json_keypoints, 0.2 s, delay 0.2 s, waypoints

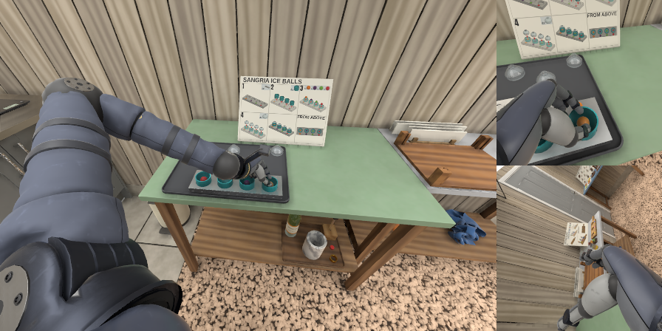R 421 -356 495, 89 45 7, 45 -85 -29, 96, tips 15 -12 123, 21 106 124, 4 106 125, -13 107 122, -28 104 102. L 536 243 59, 30 -49 -82, -85 -52 0, 10, tips 15 -30 124, 16 -65 126, 7 -45 63, -10 -42 56, -22 -41 51. Base. Head 34 41. Camera 120 47 515, 63 43 -65, 56 -83 0
{"right": {"points": [314.0, -409.4, 486.9, 395.0, -306.6, 512.1, 447.0, -404.9, 478.9], "thumb": [15.0, -12.1, 123.0], "index": [21.1, 105.7, 124.2], "middle": [4.0, 106.4, 125.3], "ring": [-12.5, 106.7, 121.6], "little": [-28.1, 104.4, 102.2]}, "left": {"points": [499.8, 301.7, 157.7, 522.9, 235.2, 59.3, 548.3, 250.8, 59.3], "thumb": [15.3, -30.1, 124.3], "index": [15.5, -64.8, 125.6], "middle": [6.7, -45.0, 62.7], "ring": [-9.7, -41.7, 56.3], "little": [-21.6, -41.3, 50.8]}, "base": [0.0, 0.0, 0.000], "head": [0.595, 0.710]}

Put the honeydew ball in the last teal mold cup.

{"right": {"points": [313.9, -409.5, 486.7, 394.9, -306.7, 511.9, 446.9, -404.9, 478.7], "thumb": [14.9, -12.0, 123.1], "index": [21.1, 105.6, 124.3], "ring": [-12.6, 106.7, 121.6]}, "left": {"points": [500.2, 303.0, 164.5, 523.3, 236.6, 66.2, 548.7, 252.1, 66.2], "thumb": [15.6, -30.7, 124.2], "index": [15.6, -64.6, 125.6], "middle": [6.7, -45.1, 62.7], "ring": [-10.2, -41.5, 56.3], "little": [-21.1, -40.8, 51.2]}, "base": [0.2, 0.0, 0.000], "head": [0.585, 0.708]}
